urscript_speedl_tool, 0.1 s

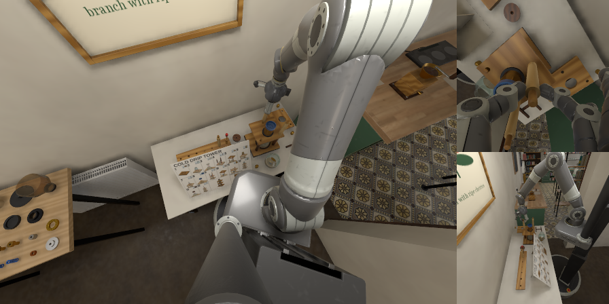R 213 676 517, 0 100 0, 35 -1 94, 16, tips 0 -21 175, 30 100 174, 0 18 177, -30 95 176. Base. Head 17 69. Camera 996, 0 93 36, 100 0 0

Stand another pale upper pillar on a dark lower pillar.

speedl(in_tool([0.002, 0.001, 0.021, 0.00, 0.00, 0.00]), a=5)
rq_move(254)
set_thumb([0.000, 0.000, 0.000])
set_index([0.000, 0.000, 0.000])
set_middle([0.000, 0.000, 0.000])
set_ring([0.000, 0.000, 0.000])
set_base([0.000, 0.000, 0.00])
set_head([0.00, 0.00])
